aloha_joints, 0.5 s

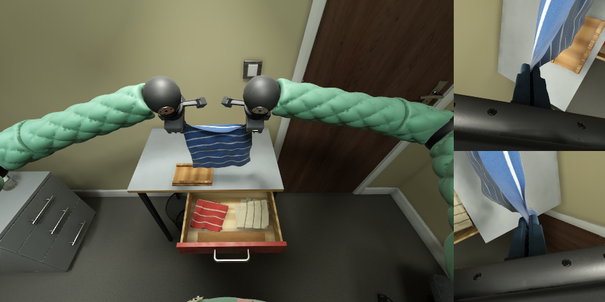R joints 76 42 -77 132 52 -97 -6, 661 -82 1110, 53 0 -85, 85 0 53, 2. L joints 66 48 -65 134 49 -98 -16, 661 155 1110, 54 0 -84, -84 0 -54, 2. Torso joints 757. Base. Head 0 46. Camera 144 1 1517, 69 0 -72, 0 -100 0
[1.147, 0.846, -1.137, 2.340, 0.863, -1.715, -0.280, 0.02, 1.328, 0.726, -1.344, 2.298, 0.900, -1.693, -0.110, 0.02, 0.757, 0.000, 0.000, 0.000, -0.001, 0.800]

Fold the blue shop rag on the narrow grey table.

[1.163, 0.648, -1.183, 2.296, 0.850, -1.832, -0.175, 0.00, 1.290, 0.929, -1.306, 2.358, 0.946, -1.604, -0.216, 0.00, 0.757, 0.000, 0.000, 0.000, 0.000, 0.800]
